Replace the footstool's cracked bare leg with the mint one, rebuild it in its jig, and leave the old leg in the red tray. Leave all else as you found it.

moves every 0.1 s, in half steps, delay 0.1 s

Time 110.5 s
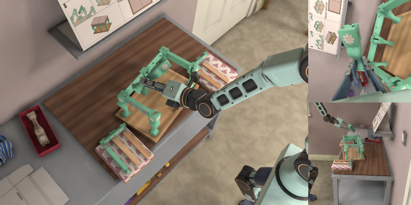C559 R498727409429542557559580514020e594624352

B457469499
B461472499
B465475500
B470478500
B476482500
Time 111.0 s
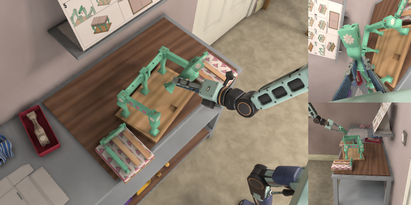C559 R525727409430542557559580513020e622624353

B482487500
B489492500
hold
hold
hold
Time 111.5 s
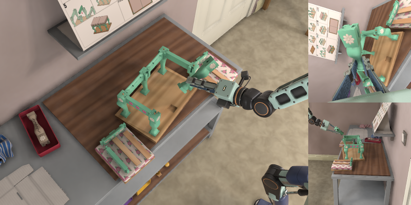C559 R538727409430542557559580513020e633624353

hold
hold
R497512503500498497500
R493528508505492491500
R486550514518474478500
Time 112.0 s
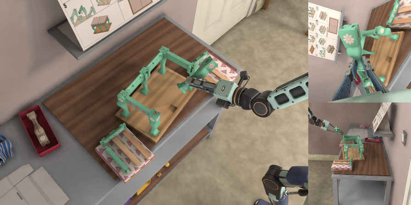C559 R537728410430543557559579514020e632625354

R481568515531456465500
R479574515541444459500
R479572512547438459500
R480568514548436461500
R483568514549436463500
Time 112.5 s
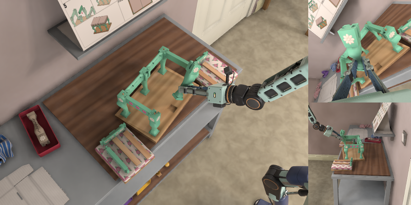C559 R532745413424550541564548560020e624633366

R482570512549438465500
R482574512545444469500
R486576511528464480500
R489572506511484491500
R494550502
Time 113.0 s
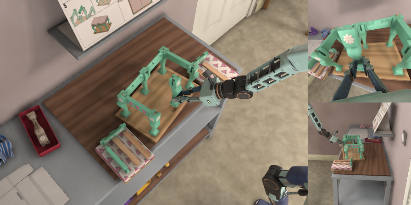C559 R527765418424560523530501595020e617646378

R500526500
R502510499
hold
hold
hold
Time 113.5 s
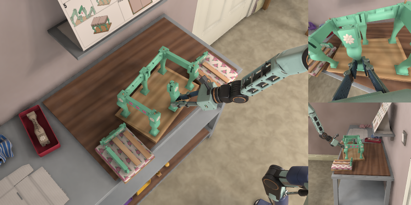C559 R527772418424561522528500596020e613652380

R500506500
R498512501
R498514501
R500510503
R497506503
R494504505503500503500
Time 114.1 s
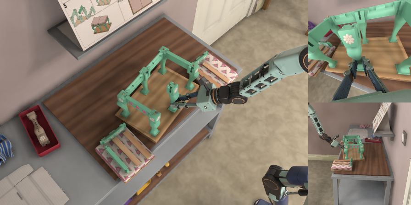C559 R526775418424561522528500596020e612654381

R497506503506500508500
R504506499509500511500
R509508495510500512500
R509510495510500512500
hold
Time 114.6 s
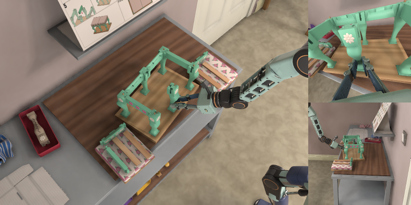C559 R526777418419554525528497596020e609657382

R504502499501500502500
R503502500
hold
R503502500499500498521
hold
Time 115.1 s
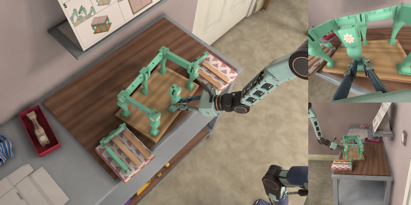C559 R527777418417550527528495596020e608660383

hold
hold
R502498499
R515490496
R531480490
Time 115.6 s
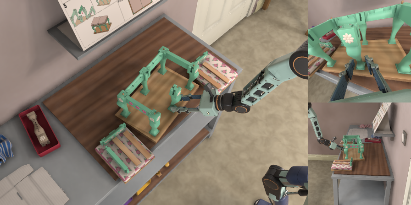C559 R528777417418550527528496596041e608659383

R549468481
R557462469500500500493
R544466449498496494500
R522474428493494488500
R506478403487496477500
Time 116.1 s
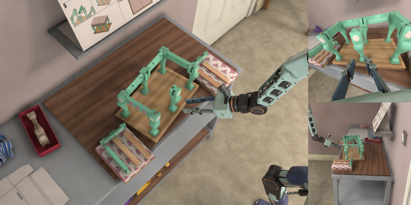C559 R540769408419553525527496596034e615649379

R499480385481502464500
R494480379478508456500
R490482382477514452500
R481484387477522452500
R471486387475526453500
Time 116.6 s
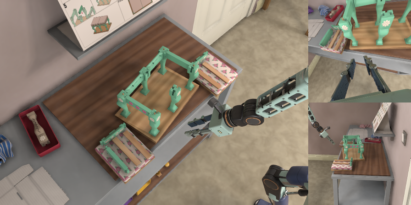C559 R539764381441579518532503595034e618631354

R458488387474532455500e455510403
R447490393475538456500e440530425
R438494401476540455500
R431496404478540456500
R426500411482530468500
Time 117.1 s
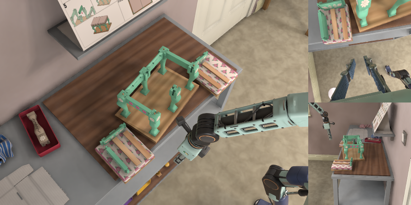C559 R525760349488599507565503576034e604636331

R426500421488518482500
R441500442492508493500
R458500464496500501500
R478500482
hold
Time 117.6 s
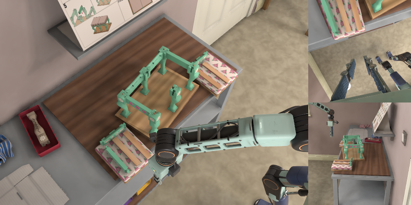C559 R510760333501600500574499568034e588653326

hold
hold
hold
hold
R498500501
hold
